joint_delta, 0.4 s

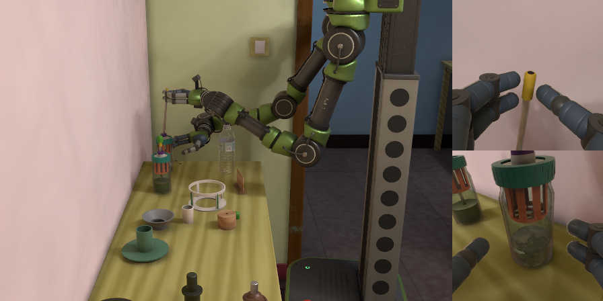R joints 3 25 55 80 -93 -3, 685 -29 76, 60 77 -21, 79 -62 0, 75, tips 0 -46 145, 12 45 147, -12 46 146. L joints -13 9 109 59 -42 42, 700 24 310, 99 -14 2, -14 -99 4, 15, tips 0 17 145, 12 -16 147, -12 -15 147. Torso joints 537. Camera 205 2053 823, 13 -93 -33, -99 -14 0

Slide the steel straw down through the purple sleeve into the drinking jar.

R500500500500500500501t500500500i500501499m500500499 L499500500499500501485t500495500i500508500m500507500
